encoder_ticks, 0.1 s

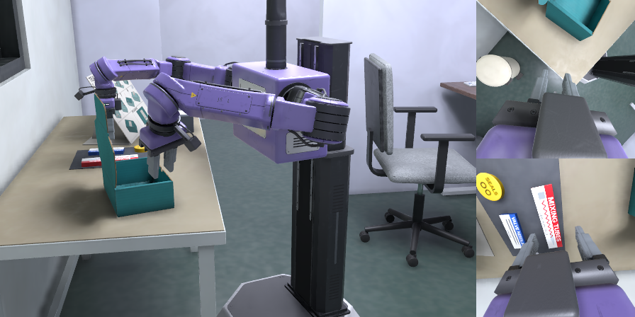R joints 98 66 89 99 -45 -118 -97, 506 -337 115, -1 0 -100, 17 99 0, 76. L joints 115 71 77 101 -26 -104 -7, 484 282 180, -1 -42 -91, -94 -30 15, 32. Torso joints 592. Base. Camera 758 1451 585, -35 -88 -31, -93 38 -2
3168,2795,3057,3178,1534,703,948,76,3357,2852,2920,3196,1757,865,1968,32,592,0,0,2048

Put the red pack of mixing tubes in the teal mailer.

3160,2801,3056,3161,1521,711,921,76,3357,2852,2920,3196,1756,865,1967,32,592,0,0,2048
